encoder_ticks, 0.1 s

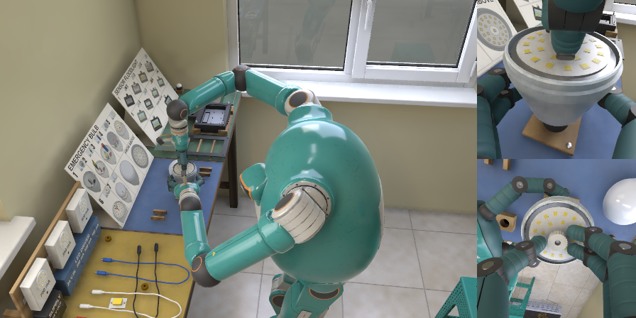R joints 73 64 -61 106 -95 90 -52, 447 -230 150, 1 -1 -100, 33 -94 1, 22, tips 0 -20 145, 12 19 147, -12 20 147. L joints 53 15 -65 82 -140 13 -83, 450 -231 84, 33 -91 -27, -94 -35 0, 70, tips 0 47 145, 12 -41 147, -12 -38 146. Torso joints 483. Base. Camera 25 1084 1244, 13 -77 -62, -99 -15 -2
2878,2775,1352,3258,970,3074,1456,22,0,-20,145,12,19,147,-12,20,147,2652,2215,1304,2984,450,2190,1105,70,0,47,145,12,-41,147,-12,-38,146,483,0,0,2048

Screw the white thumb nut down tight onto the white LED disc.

2885,2780,1339,3264,971,3065,1130,22,0,-20,145,12,19,146,-12,19,147,2652,2215,1304,2985,451,2190,1105,55,0,30,144,12,-24,145,-12,-27,145,483,0,0,2048
